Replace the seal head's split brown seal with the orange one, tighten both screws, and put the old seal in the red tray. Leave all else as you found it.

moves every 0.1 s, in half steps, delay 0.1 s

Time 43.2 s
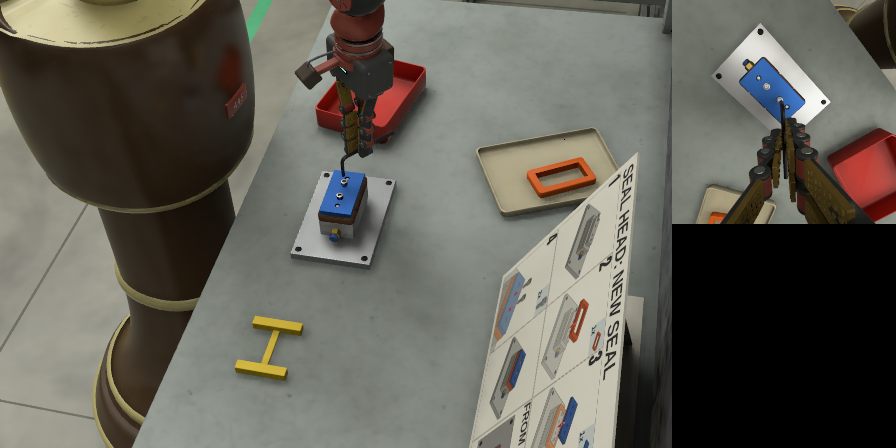C545 R491738523496600506453493588004e448579547

R503496461499618497500
R493498462501616498500
R486498463500616500500
R478498465500618500500
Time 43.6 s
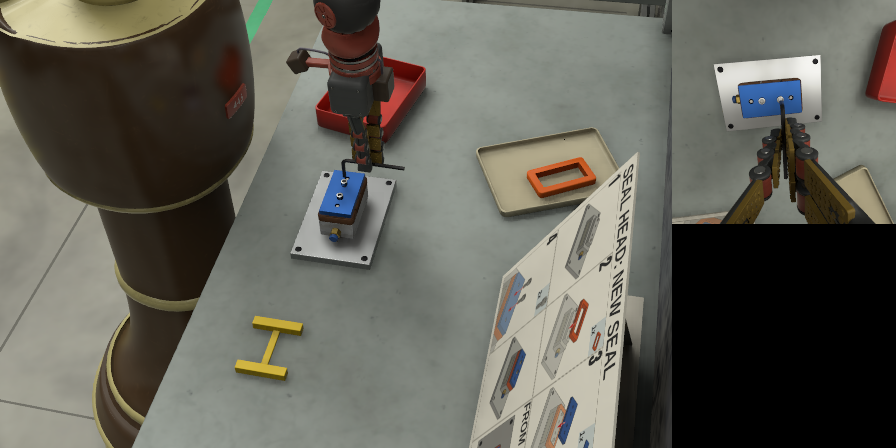C545 R492738514503600506539493592004e447579542

R471498470500618500500
R462498477498618499500
R461496483498618499500
R458498493500614500500
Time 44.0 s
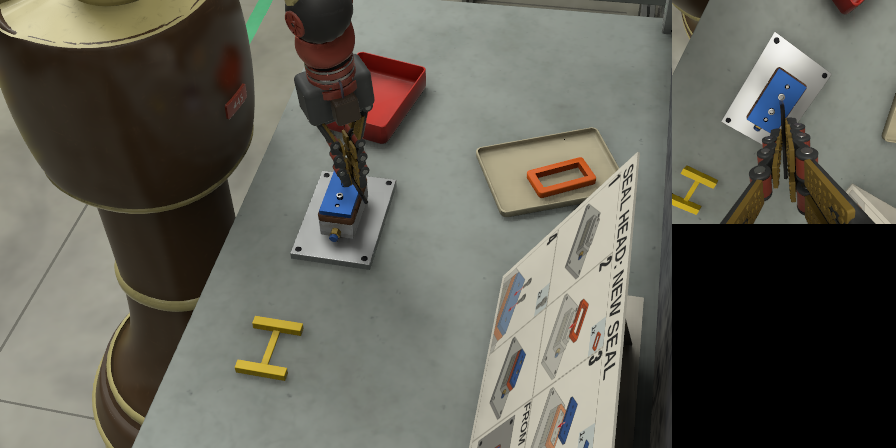C545 R485738508507600501596493526004e444577539

R460500503500608500500
R462500511500602500500
R465498517500598500500
R470498522500596500500
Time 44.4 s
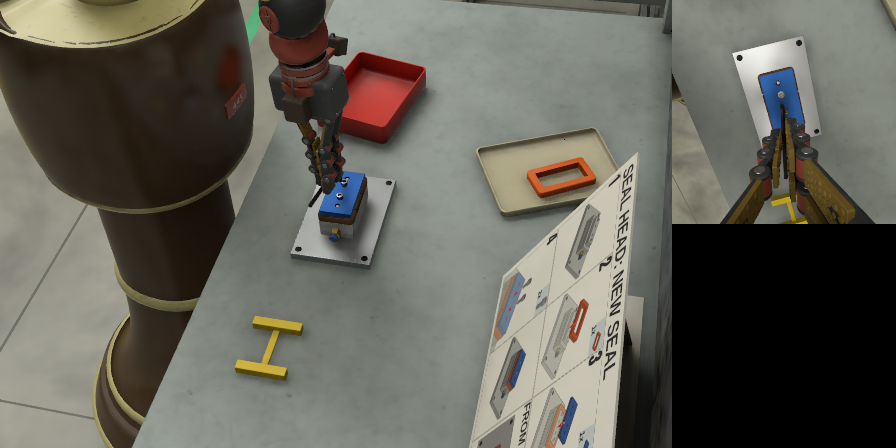C545 R477739509506600496586493449004e442574539

R474498527500594500500
R480500532501592498500
R485498535501592498500
R491498536500594500500
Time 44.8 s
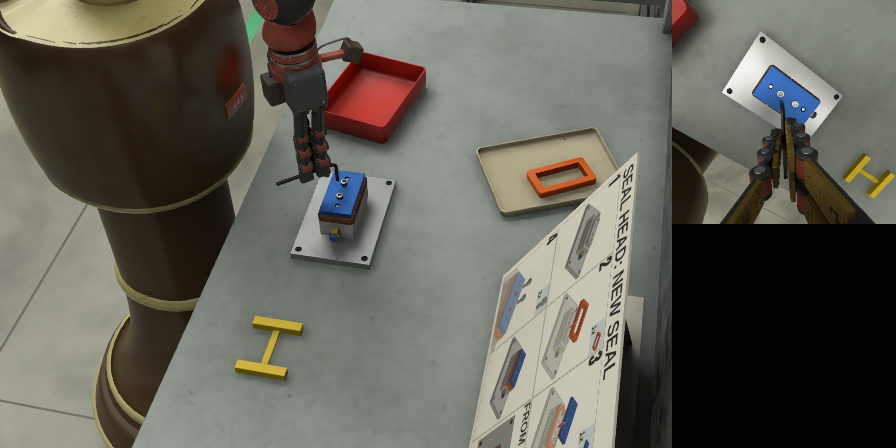C545 R473739514503600493540493409004e440573543

R498498538500594500500
R498498529501570498500
R498498512501532498500
hold
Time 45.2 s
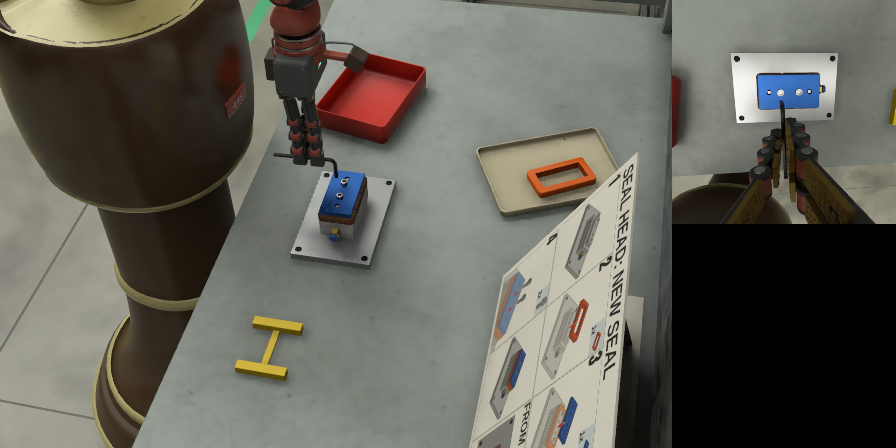C545 R472739522498600492476492403004e437575551

R498498499502502501500
hold
hold
R503498499
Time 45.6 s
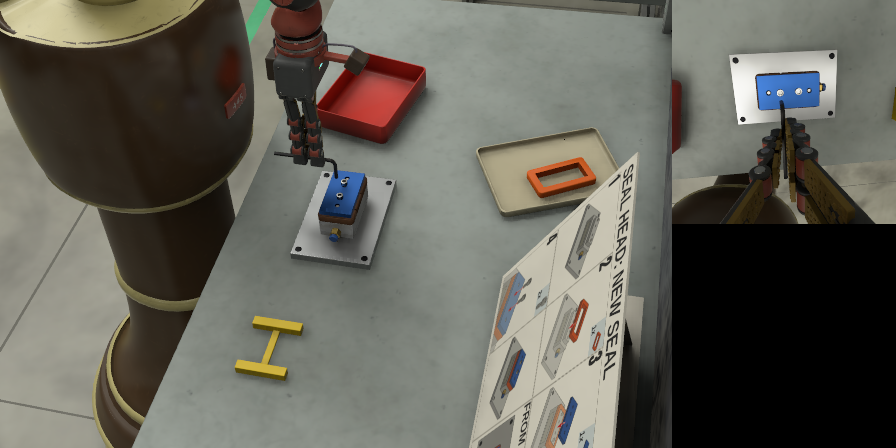C545 R472739522497600493474493404004e438575550

R511500497501502498500
R513502498
R508500498
R503502499500502500500
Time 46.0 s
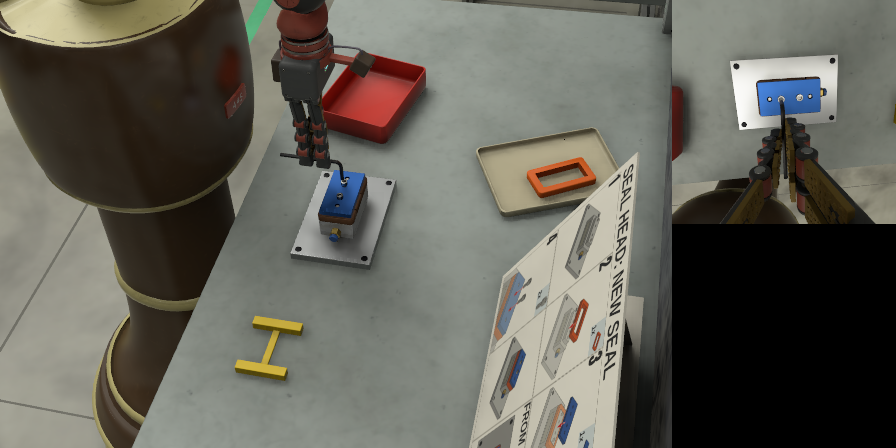C545 R474740521498600494473493404004e439576550

R500502500
R497504501501498498500
R496504498499494497500
R496504498500494500500
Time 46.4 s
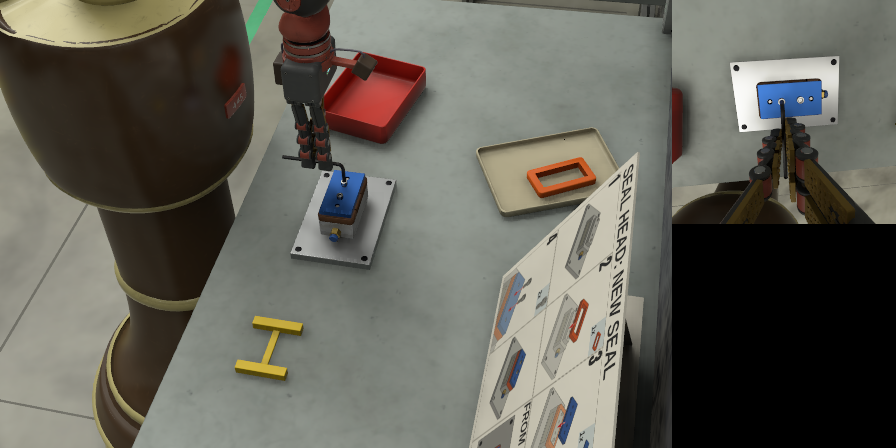C545 R475741521498600494473494404004e439577550

hold
R498498499500498500500
hold
hold
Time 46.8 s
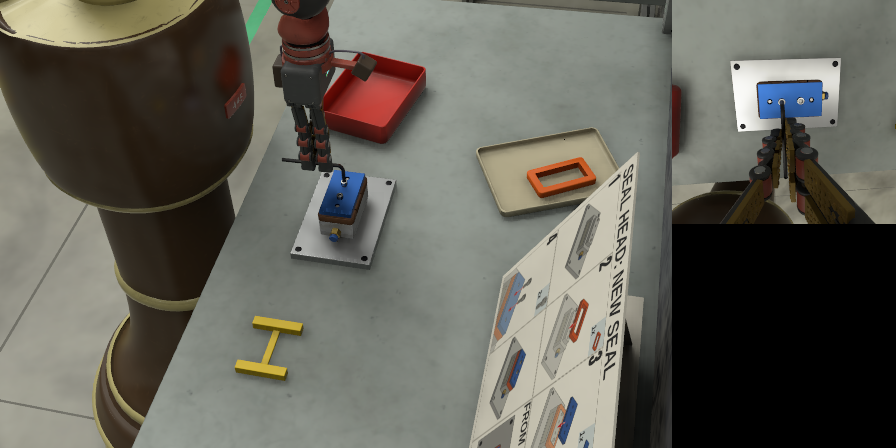C545 R474742521499600494476494403004e439577549

R498498492500474500500
R495496479499434502500
R497494473499412502500
R502494471500408500500
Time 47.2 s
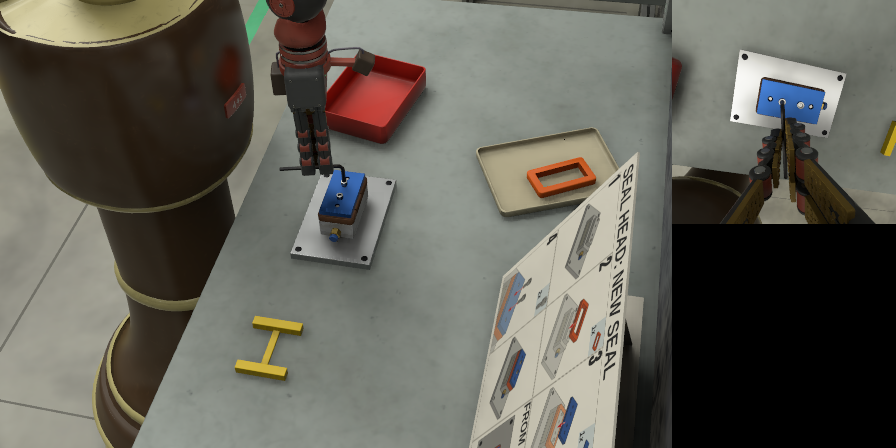C545 R474741518500600494508494401004e440576547

R505496473498410499500
R512496474497410501500
R517496477497406501500
R520496481497404501500
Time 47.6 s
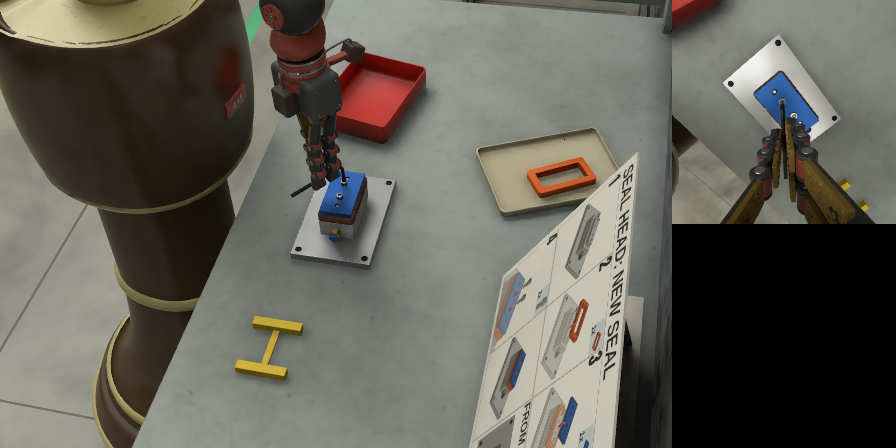C545 R476741512504600496570494429004e443575541

R524496486498404499500
R526496489498402499500
R529496498499396497500
R532496504497390496500
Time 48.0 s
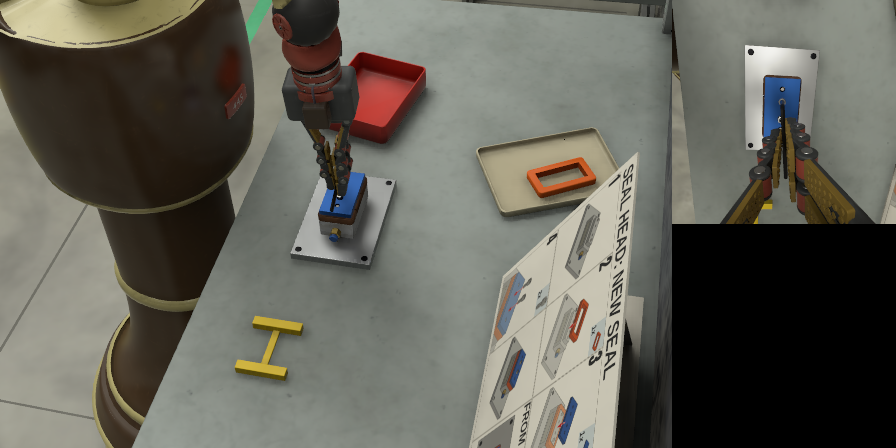C545 R482741509506600500600494495004e445576538

R531496510496388498500
R529496518498388499500
R525496525500388500500
R520496529501388498500
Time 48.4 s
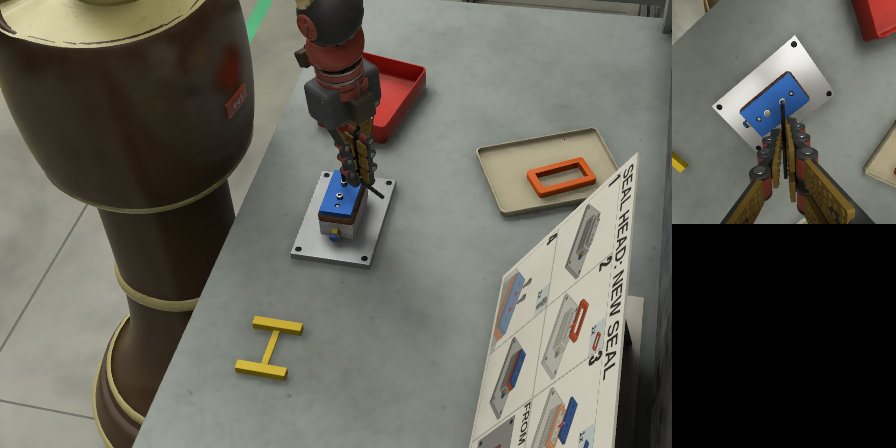C545 R489741512504600504570494571004e447579539

R513496535501388498500
R506496535500388500500
R498496538500388500500
R491496536502388501500
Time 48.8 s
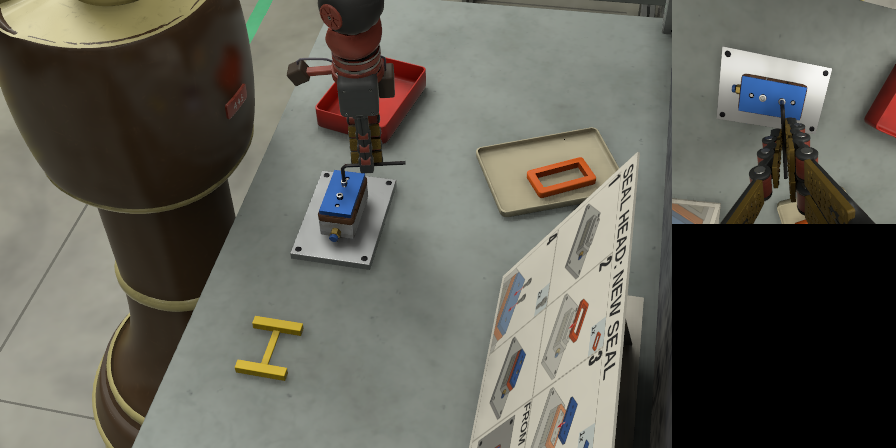C545 R492741519500600505492495600004e449580543

R483498534502388501500
R477498529502388501500
R471496523500388500500
R470494518499398502500
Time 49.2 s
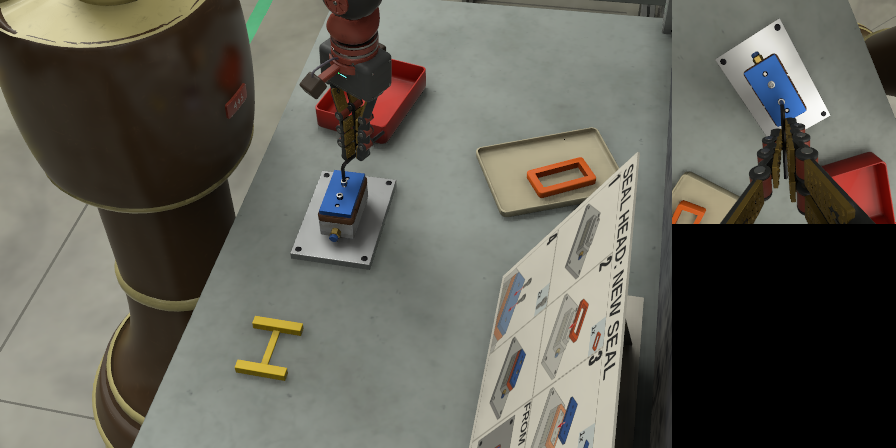C545 R489741525496600504426494567004e449579547

R479488509499434502500
R490482501502482501500
R508480493502542501500
R523484483503588499500
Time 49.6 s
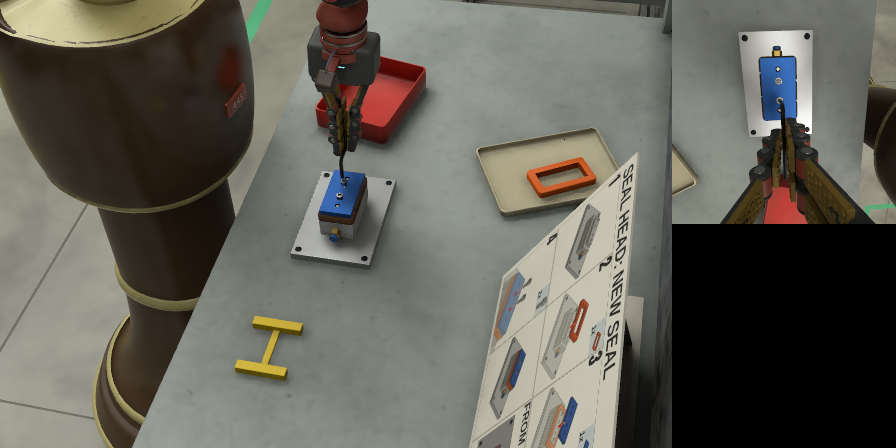C545 R485739527494600502404494529004e447577550

R526490478503608499500
R522496473501610498500
R514496467500610500500
R507496463501610498500
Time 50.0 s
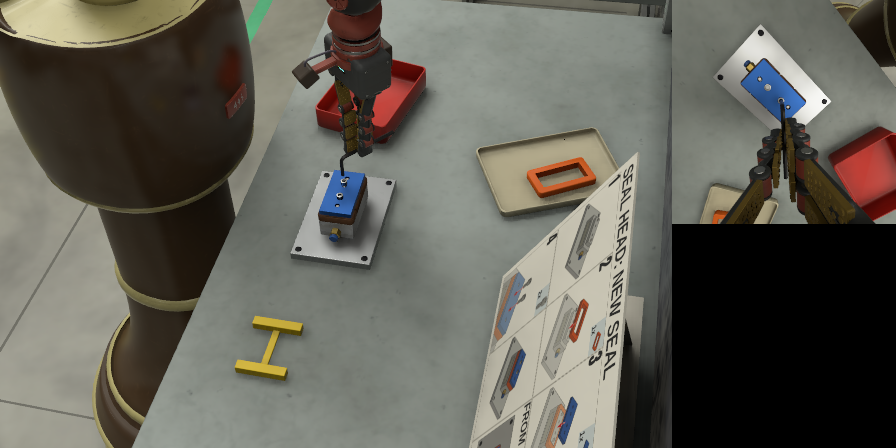C545 R491737522497600506454494589004e448577546

R501498462501608498500
R495498459500608500500
R488498459500610500500
R480498462500610500500
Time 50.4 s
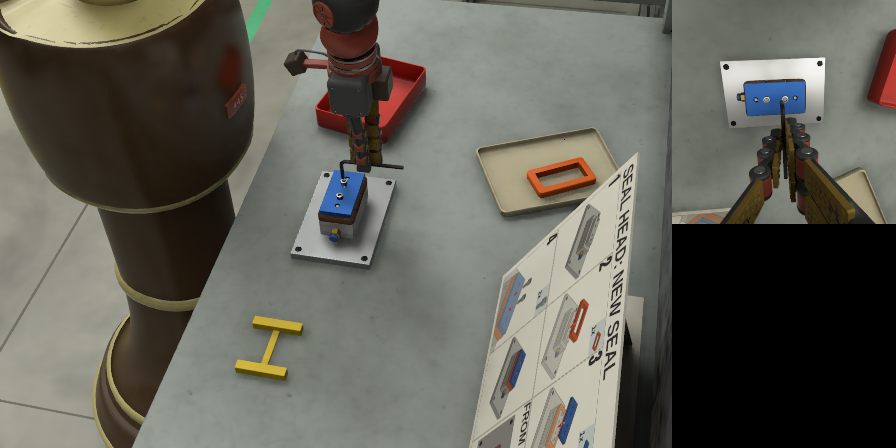C545 R492737513503600506535493594004e448577541

R474498465500610500500
R467498468500610500500
R462500474500610500500
R459500482500610500500
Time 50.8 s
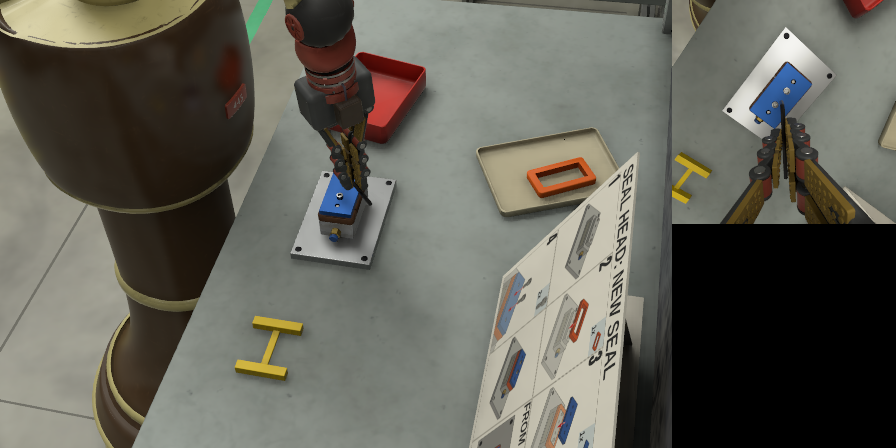C545 R486738506506600503593493537004e445576537

R457500490500610500500
R457502499500608500500
R461502508500604500500
R464502517500602500500
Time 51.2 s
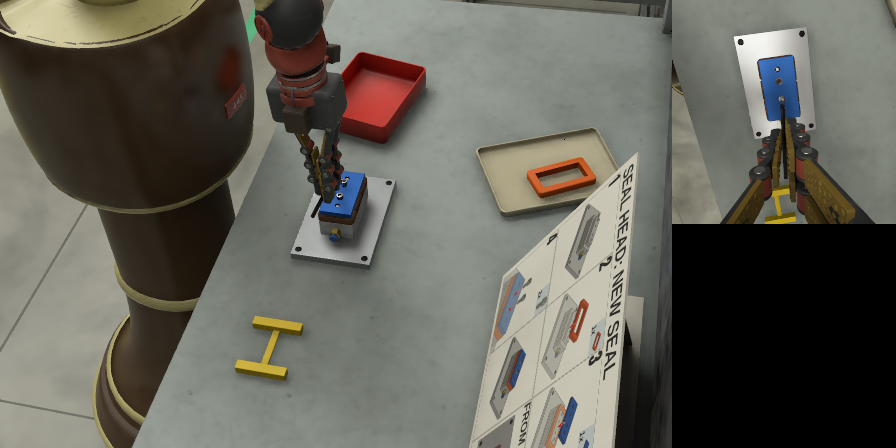C545 R478738504507600498594493466004e442573535

R470500522500598500500
R477500526500594500500
R482500529502594501500
R489500533501594498500
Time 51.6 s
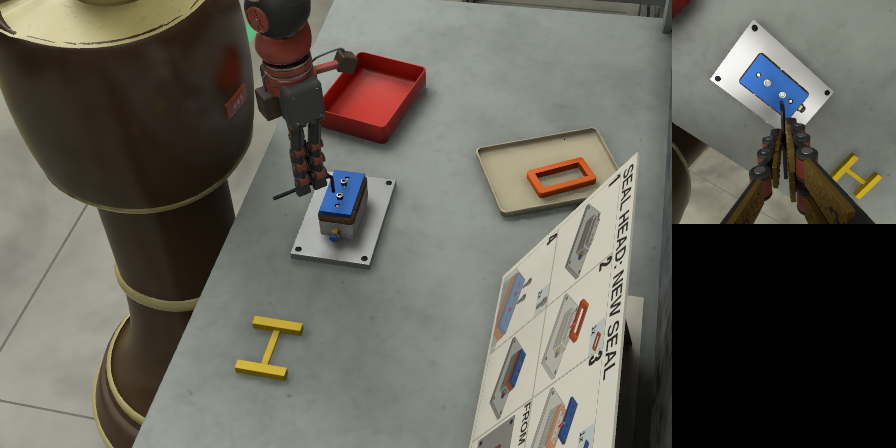C545 R471739509503600494538493408004e442572537

R493500533501590498500
R496500528502570501500
R502498517500548500500
R501498507500524500500
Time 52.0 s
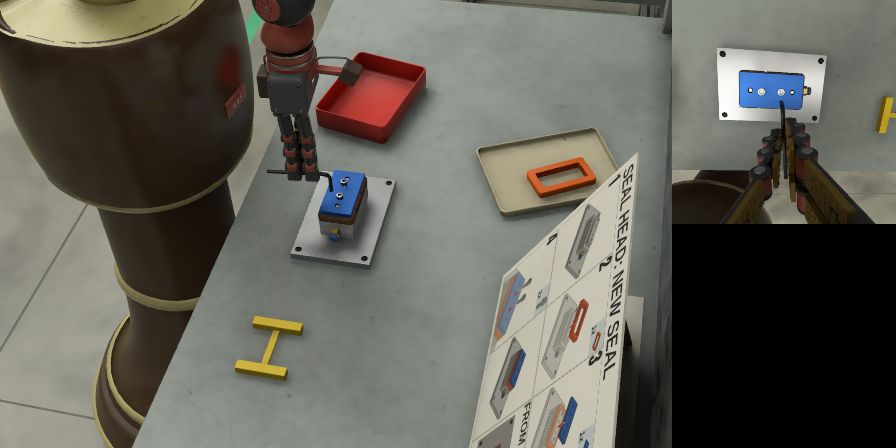C545 R470740514499600493485493401004e440574544

hold
hold
hold
hold
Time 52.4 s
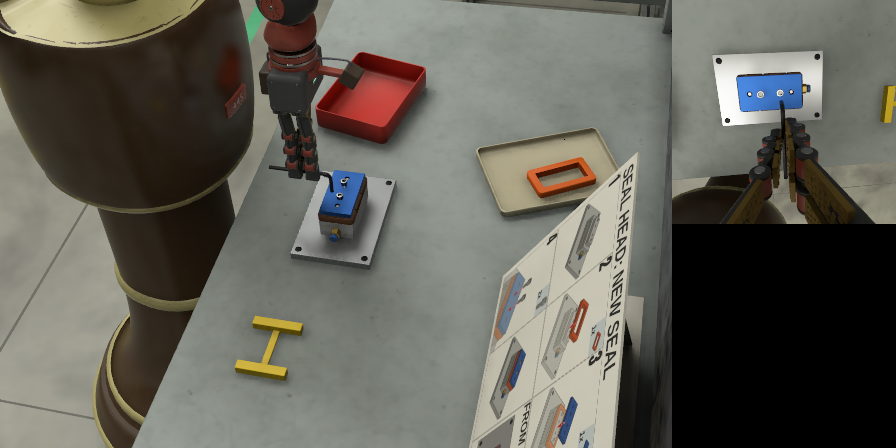C545 R470740515498600494475493403004e439574545

R496496503
hold
hold
hold
R508500498501500498500
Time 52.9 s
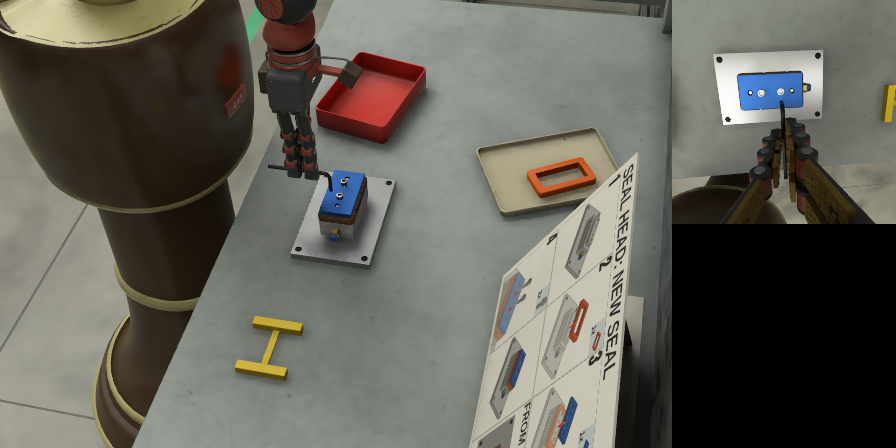C545 R470740515498600493475493403004e439574545

R515502494
R512502495503500499500
R505502498
R503502499
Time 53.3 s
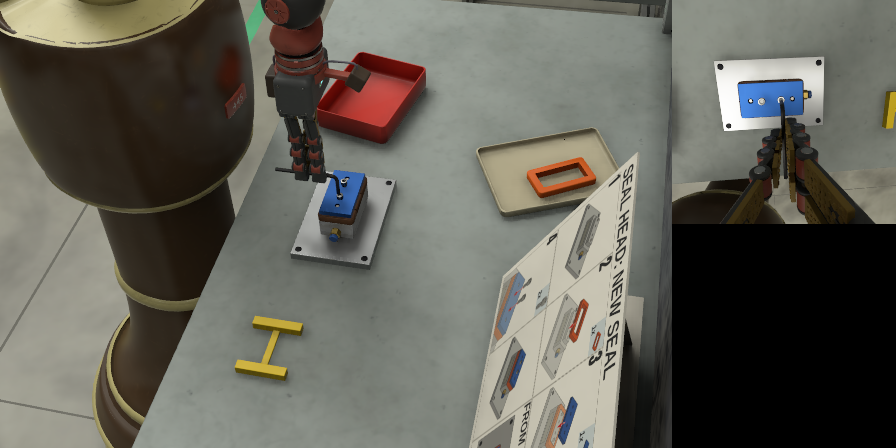C545 R473741514498600495475495403004e441575544

R499502502
R497504501498496499500
R496504498500492500500
hold
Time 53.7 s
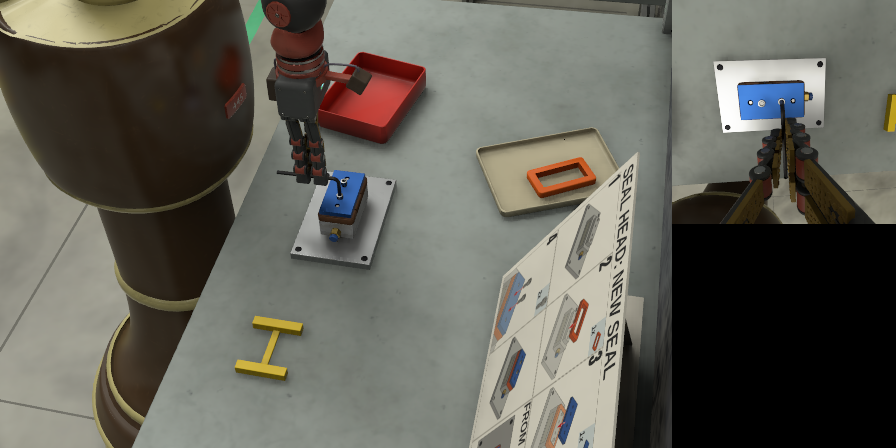C545 R473742514499600494477494403004e442576543

R498500499
hold
hold
R497496489498460499500
R495496477498420499500
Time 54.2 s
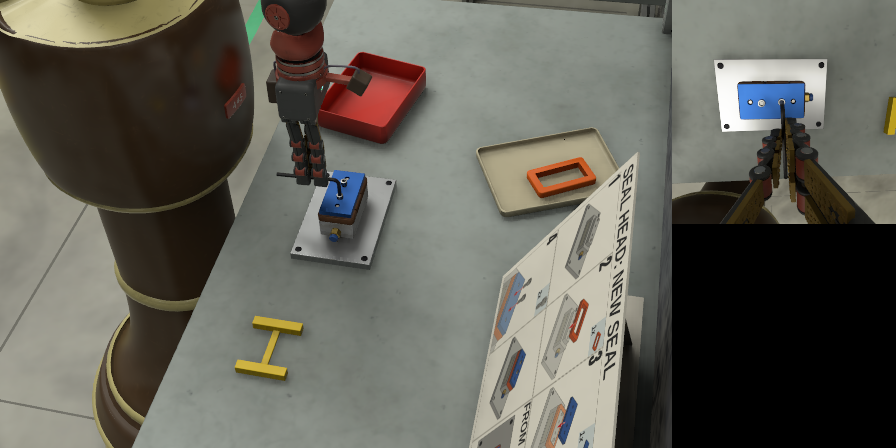C545 R473742514499600495478495403004e442576542

R499494472500408500500
R504494472499412502500
R507494474497412501500
R512496477497412501500
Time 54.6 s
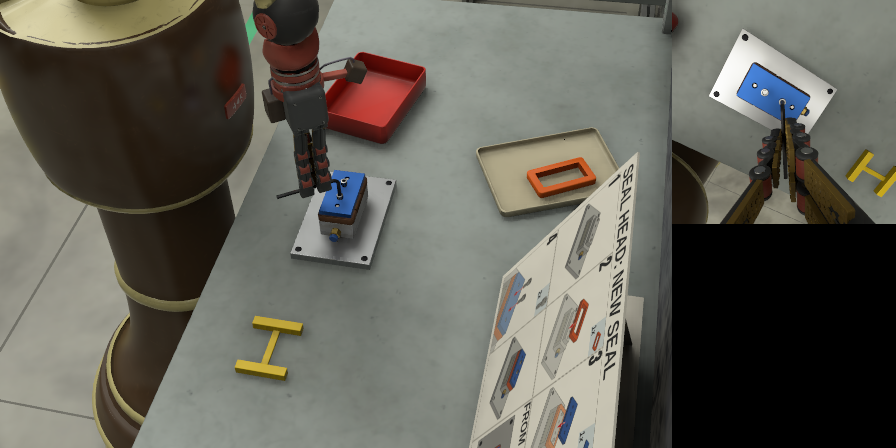C545 R473742510502600496532495406004e444575536

R516496479497412501500
R520496484498408499500
R526496487498402499500
R530496491496394498500
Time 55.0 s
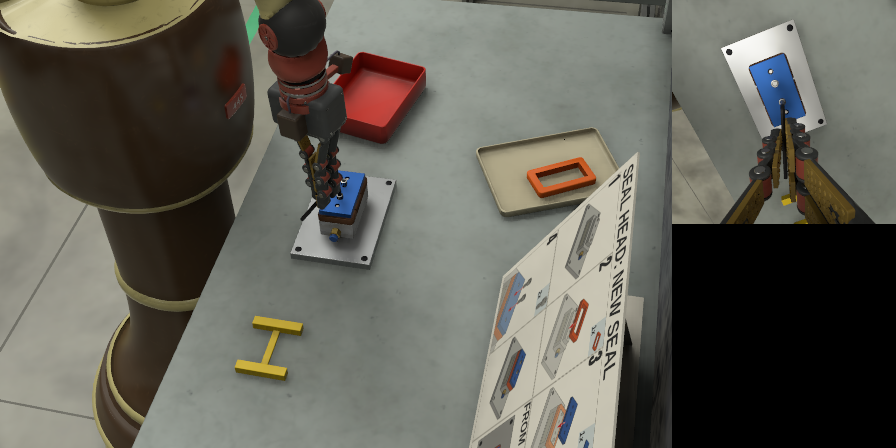C545 R476742505504600498584495446004e445576533

R532496499496388498500
R533496507499386497500
R531496515501384498500
R529496523499382497500
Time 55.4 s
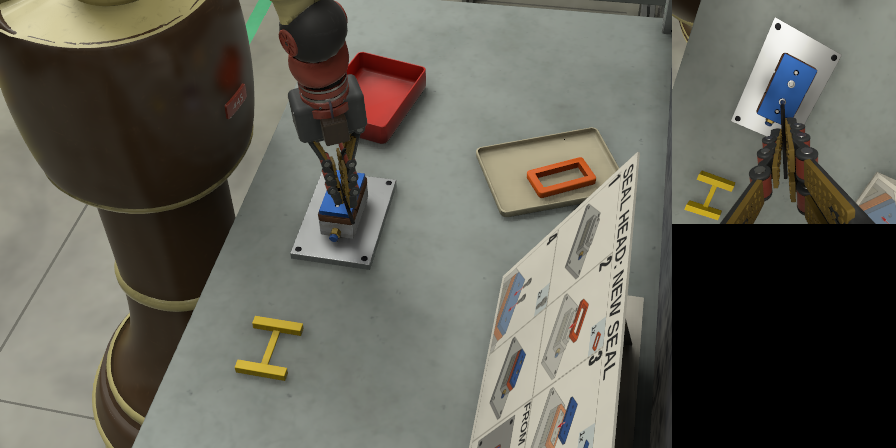C545 R484742503505600502594495535004e447578533

R523496529499382497500
R517496535501384498500
R509496537500384500500
R501498539500384500500
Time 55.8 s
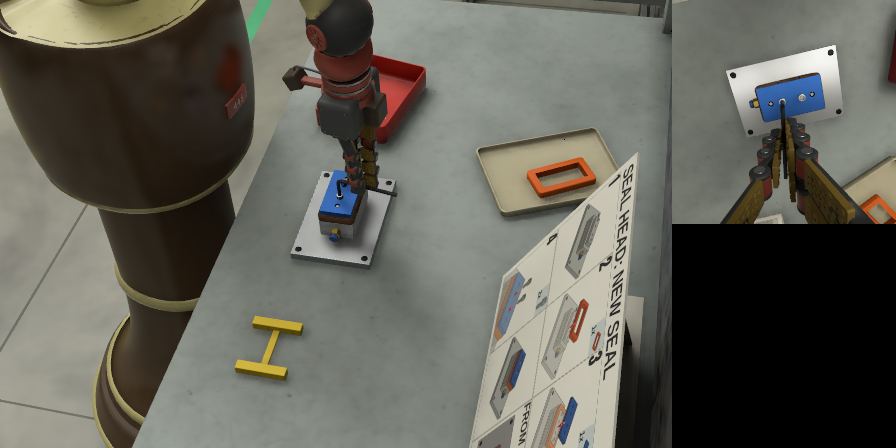C545 R490742509502600505532494595004e450580536

R493498537500384500500
R485498535502384501500
R478496531502384501500
R471496528502384501500
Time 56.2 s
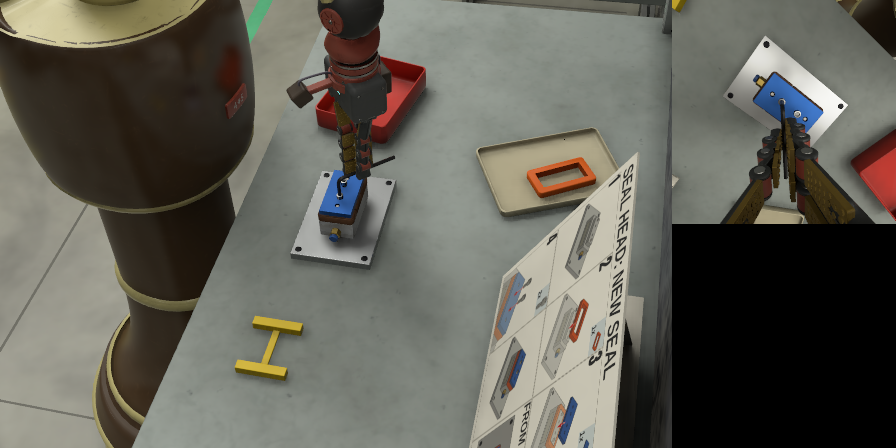C545 R489742517497600504447495584004e451579541

R466496520502384501500
R464496512502384501500
R462498502502384501500
R465496497501400503500
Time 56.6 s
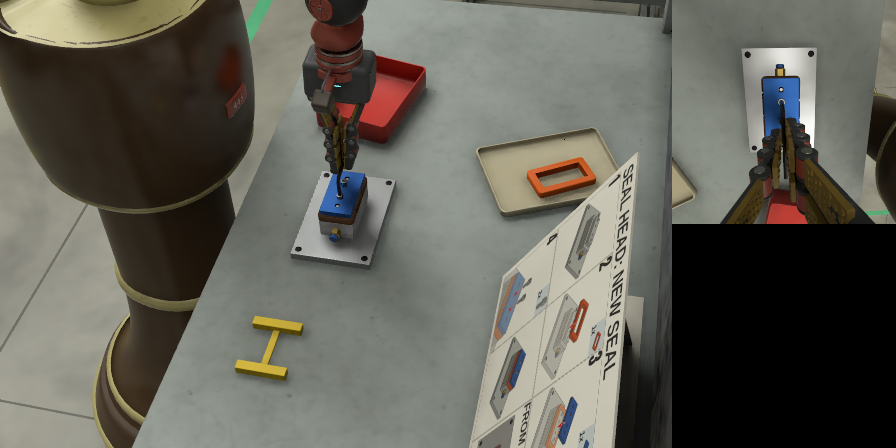C545 R483742521495600500401495512004e449577544

R492486498501482503500
R520476502502570501500
R532480499502610501500
R533492493502618501500
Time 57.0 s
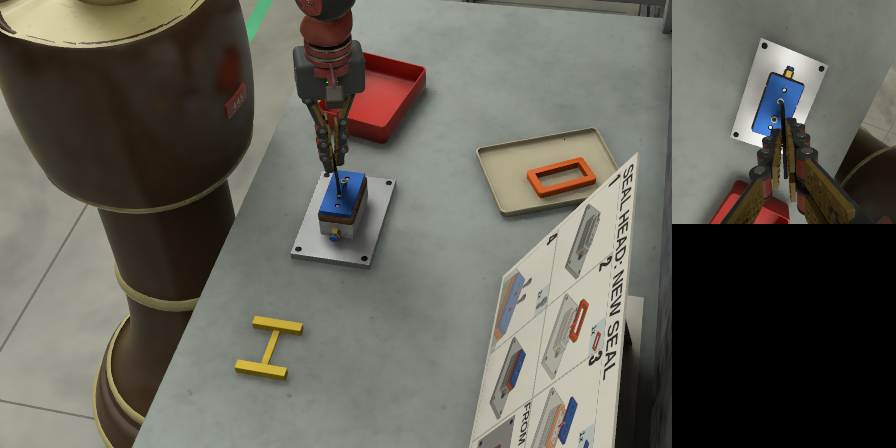C545 R481740521495600500400495496004e447575545

R531498485500620500500
R529496477501618498500
R523496471501618498500
R514496467501618498500
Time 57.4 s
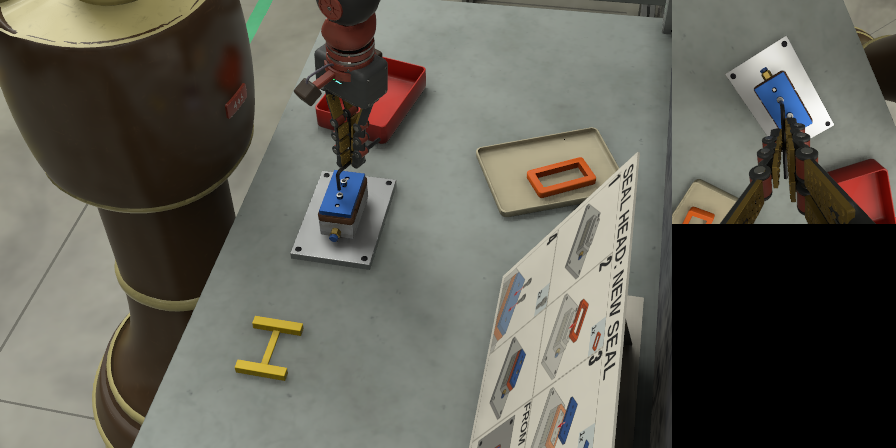C545 R488739519495600504427494568004e450577542

R507496463501618498500
R500498463500616500500
R492498461500616500500
R484496462500618500500
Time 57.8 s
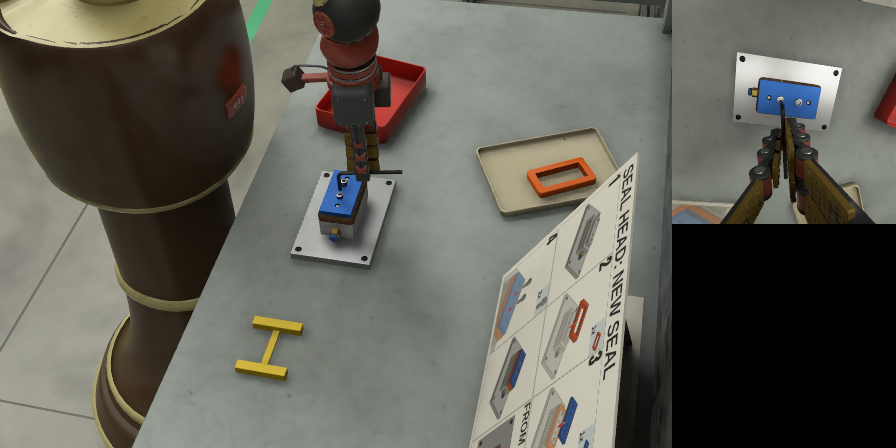C545 R491739510501600506518494598004e450578537

R472498468500618500500
R467498473500618500500
R462498482500618500500
R458498489500616500500
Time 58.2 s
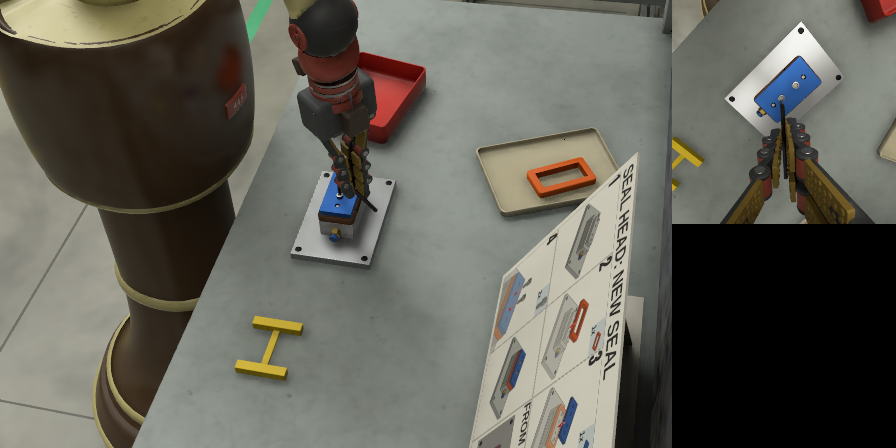C545 R486739503506600503588494547004e447576533

R457500499500612500500
R459498507500610500500
R462498516500604500500
R468500521502598501500
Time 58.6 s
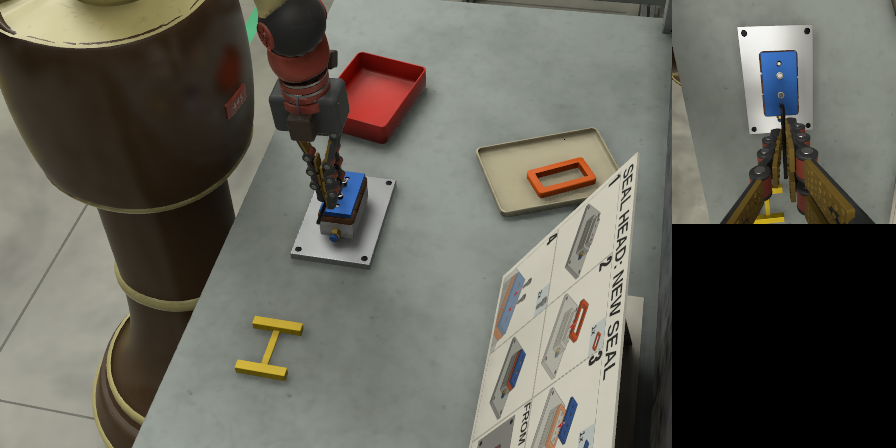C545 R477739502506600498593494464004e445573532

R472500526502594501500
R477500529502592501500
R483498532500592500500
R489498537500592500500
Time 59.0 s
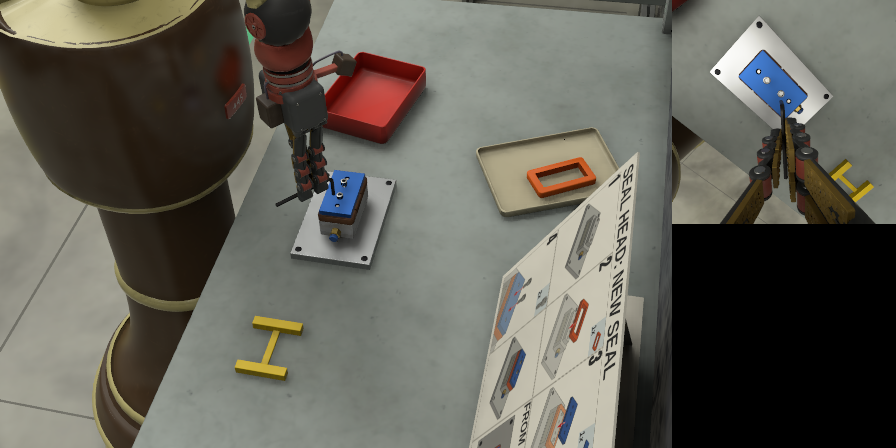C545 R471740507503600495547494412004e445571533

R495498538500594500500
R499498536502584501500
R500496521501548498500
R500496504501516498500
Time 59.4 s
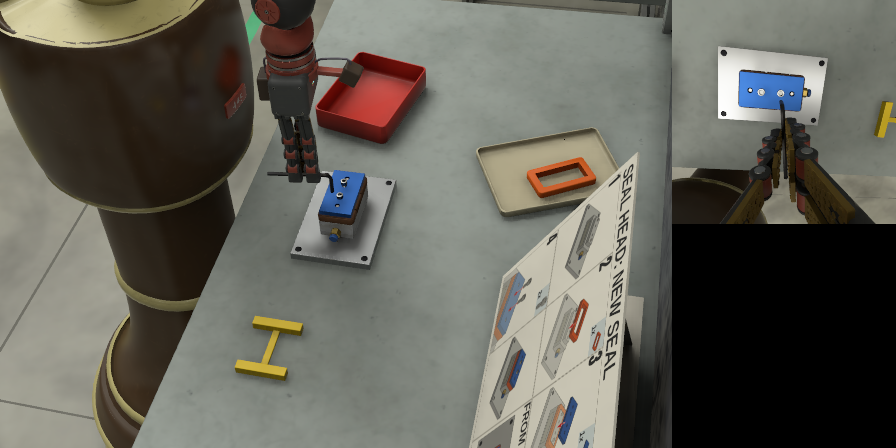C545 R470740515499600494482494402004e442573541

R498498499
hold
hold
R504498500
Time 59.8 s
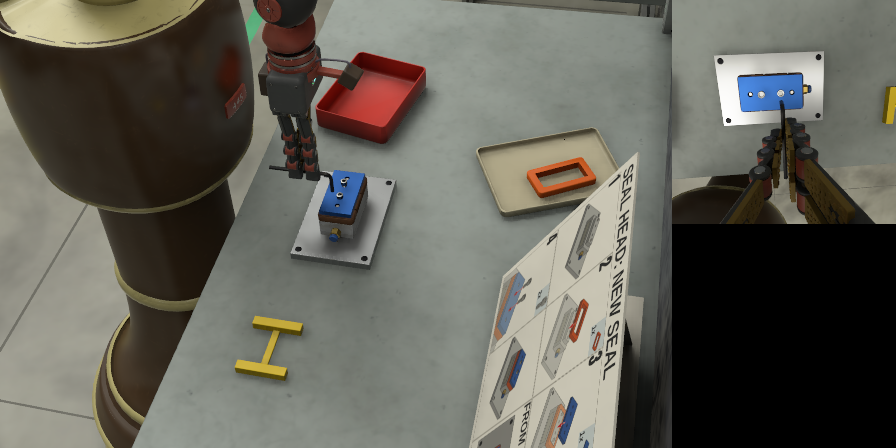C545 R470740515499600495475495403004e442573542

R513500498498500499500
R513500498
R505500498
R500502500500502500500
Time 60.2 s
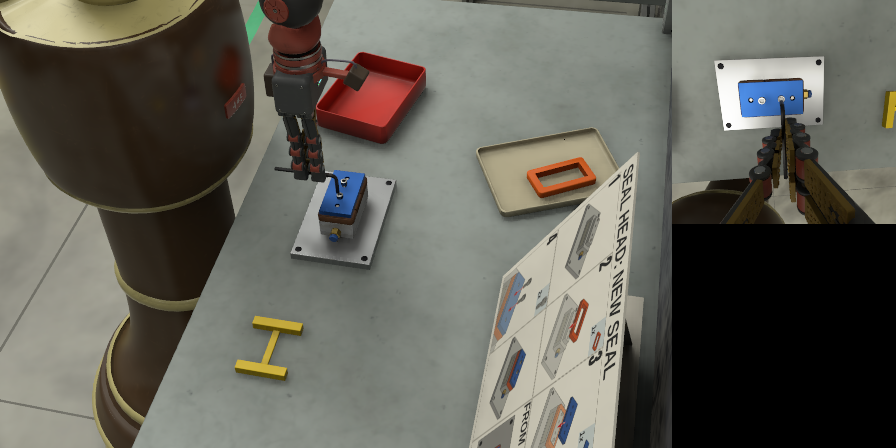C545 R472741515499600494475494403004e443574542

R497504501
R498504499498498499500
R498504499498492499500
R498502499
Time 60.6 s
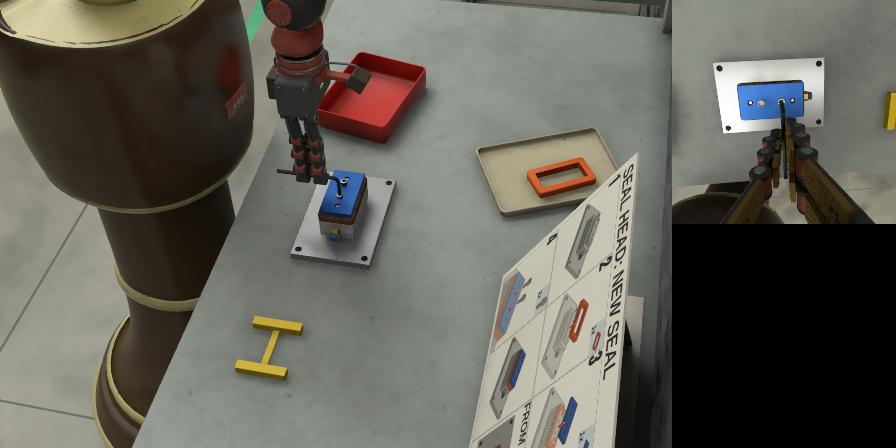C545 R473742515499600494475494403004e444575542

hold
hold
R495496488500458500500
R495496477499418502500
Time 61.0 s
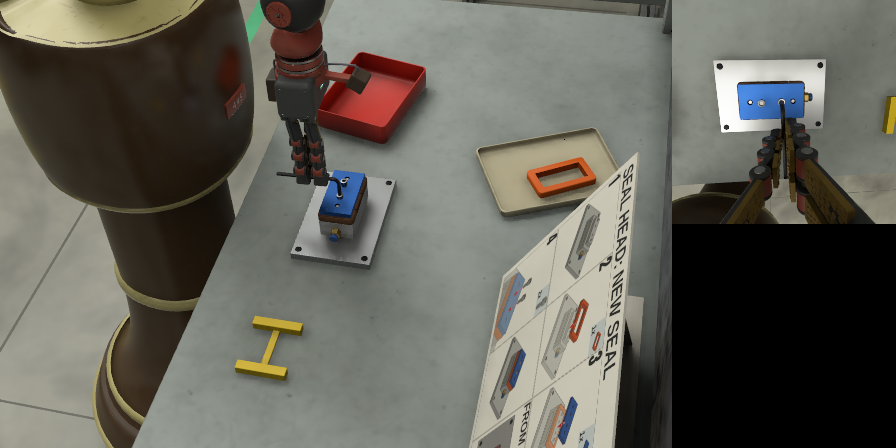C545 R473742514499600494478494403004e444575541

R499496472499410502500
R503496474499418502500
R506496476499422502500
R509496480499424502500
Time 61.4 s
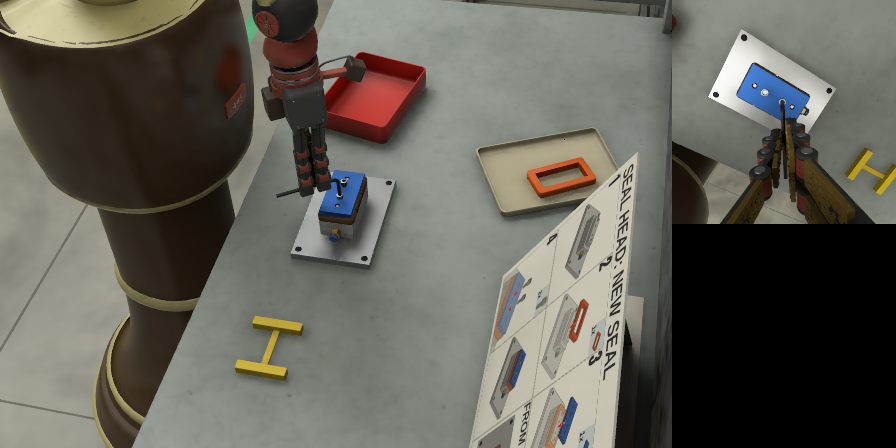C545 R473742510503600494531494405004e448573534

R512496482499424502500
R514496483498424499500
R517496486498418499500
R524496490498408499500
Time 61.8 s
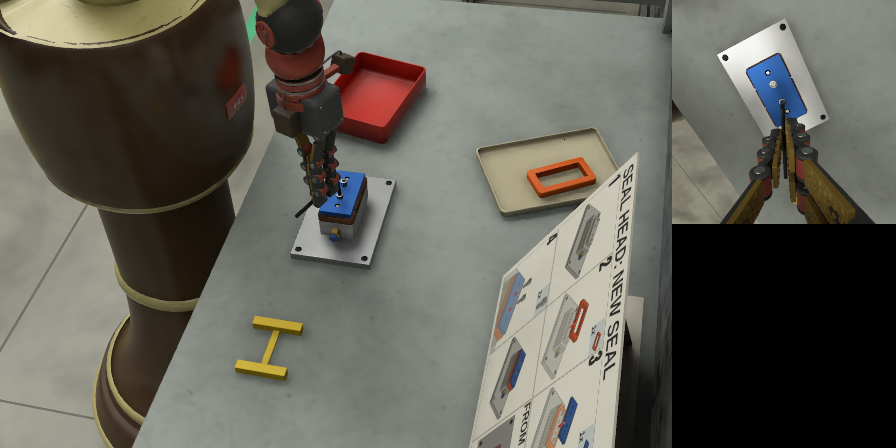C545 R476742505505600498582495444004e450573528

R529496493498400499500
R532496499498392499500
R535496508498386499500
R533496516499384497500
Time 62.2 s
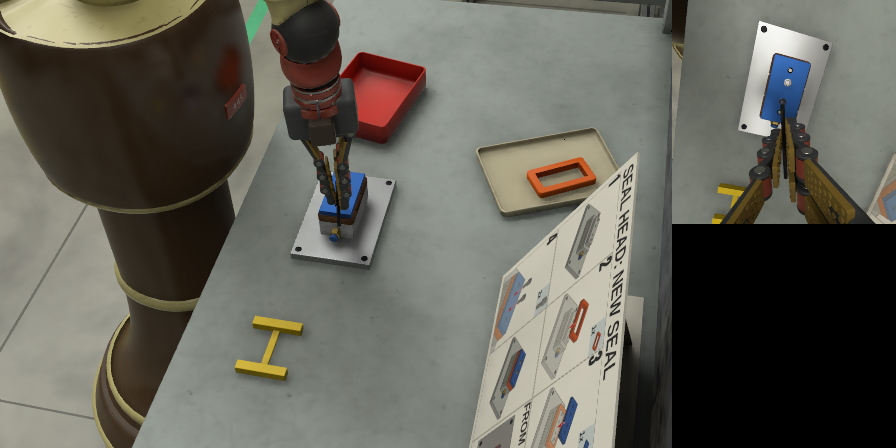C545 R482742503505600502599495515004e450575529

R529496523499384497500
R522496530499384497500
R517496535499382497500
R508496539500382500500
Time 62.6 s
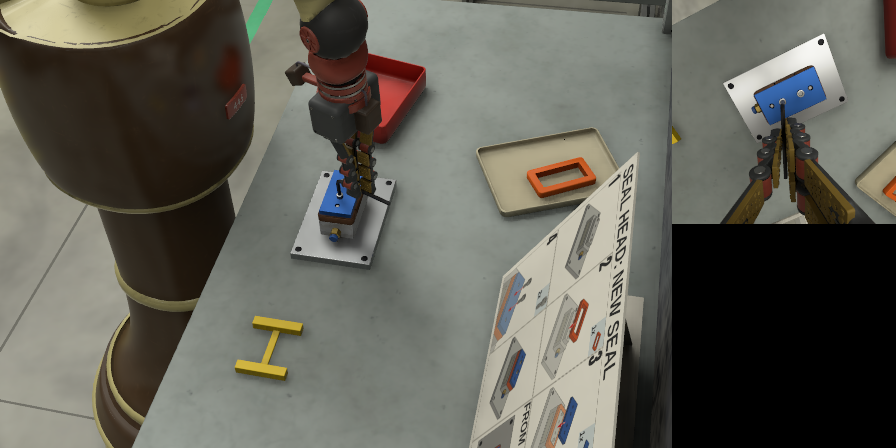C545 R489742507503600505551494586004e452577533

R501496539500384500500
R492498539502384501500
R485496535502384501500
R478496531500384500500
